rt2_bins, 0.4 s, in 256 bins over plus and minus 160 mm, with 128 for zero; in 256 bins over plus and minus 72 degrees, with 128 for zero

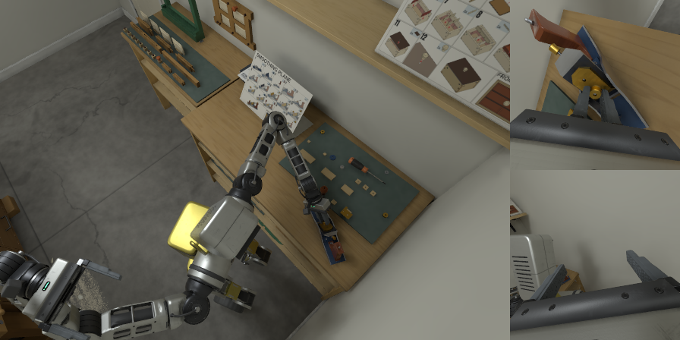R -39 -273 683, 97 6 -24, 8 -99 7, 110. L 367 287 56, 53 -34 -77, -78 16 -61, 20. Base. Camera 314 -164 1321, -23 41 -88, 93 37 -7

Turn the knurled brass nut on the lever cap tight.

0 128 128 128 128 128 128 0 127 128 128 147 109 99 223 128 128 128
